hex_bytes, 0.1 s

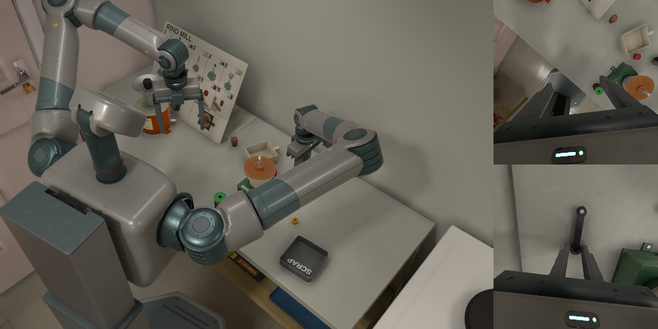R 188 1197 1098, 0 100 0, -69 0 -72, 27. L -205 948 1067, -1 100 0, 99 0 15, 111. Base. Camera 1217, 0 72 69, 100 0 0

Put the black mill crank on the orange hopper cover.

7EC85D6F17FE7FA7F3D4B800800800800800800212800800800
